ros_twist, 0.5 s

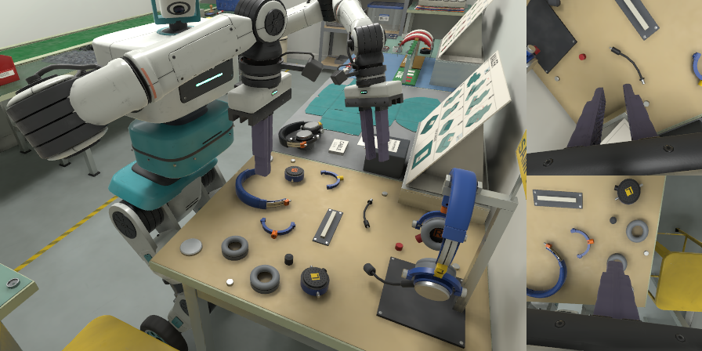R 399 -170 238, 0 0 -100, 0 -100 0, 0. L 546 109 166, 29 -17 -94, -85 41 -34, 27. Base. Camera 687 -636 592, -43 71 -56, 86 52 -1

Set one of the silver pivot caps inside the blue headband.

right_twist: {linear: {x: 0.000, y: 0.000, z: 0.000}, angular: {x: 0.00, y: 0.00, z: 0.00}}
right_gripper: {position: 0.000}
left_twist: {linear: {x: 0.116, y: -0.046, z: -0.058}, angular: {x: -0.59, y: -0.07, z: 1.02}}
left_gripper: {position: 0.027}
cmd_vel: {linear: {x: 0.000, y: 0.000}, angular: {z: 0.000}}
